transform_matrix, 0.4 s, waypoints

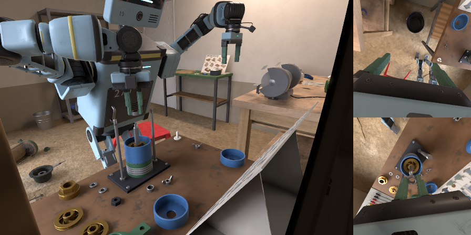R 426 -209 231, 1 0 -100, 63 78 1, 22. L 455 335 349, 0 0 -100, 0 -100 0, 110. Base. Camera 935 -556 422, -65 68 -34, 73 68 -2
right matrix: -0.775 0.631 0.012 0.426 0.631 0.775 -0.001 -0.209 -0.010 0.006 -1.000 0.231; gripper: 0.022
left matrix: 1.000 0.001 0.001 0.455 0.001 -1.000 -0.001 0.335 0.001 0.001 -1.000 0.349; gripper: 0.110
base: 0.000 0.000 0.000

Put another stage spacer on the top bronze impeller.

right matrix: -0.775 0.632 0.018 0.425 0.632 0.775 0.004 -0.213 -0.012 0.015 -1.000 0.185; gripper: 0.012
left matrix: 1.000 0.001 0.000 0.455 0.001 -1.000 0.000 0.335 0.000 0.000 -1.000 0.349
